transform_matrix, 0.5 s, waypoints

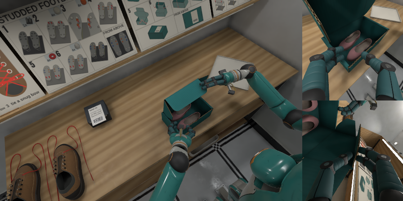R 535 -95 1008, 29 96 -3, -38 15 91, 9, tips 0 -9 145, 12 20 147, -12 14 146. L 464 86 912, 58 -58 -57, -71 -70 -1, 42, tips 0 30 145, 12 -29 147, -12 -29 147. Base. Camera 250 319 1636, 49 -23 -84, -55 -83 -10
right matrix: -0.877 -0.383 0.289 0.535 0.251 0.146 0.957 -0.095 -0.409 0.912 -0.032 1.008; gripper: 0.009; thumb: 0.000 -0.009 0.145; index: 0.012 0.020 0.147; middle: -0.012 0.014 0.146
left matrix: 0.396 -0.712 0.580 0.464 -0.414 -0.702 -0.580 0.086 0.820 -0.011 -0.573 0.912; gripper: 0.042; thumb: 0.000 0.030 0.145; index: 0.012 -0.029 0.147; middle: -0.012 -0.029 0.147
base: 0.000 0.000 0.000

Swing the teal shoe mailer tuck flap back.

right matrix: -0.968 0.023 0.251 0.536 0.252 0.119 0.960 -0.142 -0.007 0.993 -0.121 1.027; gripper: 0.047; thumb: 0.000 -0.029 0.145; index: 0.012 0.037 0.146; middle: -0.012 0.030 0.146
left matrix: 0.415 -0.709 0.570 0.456 -0.411 -0.705 -0.578 0.087 0.811 0.005 -0.584 0.929; thumb: 0.000 0.029 0.145; index: 0.012 -0.028 0.147
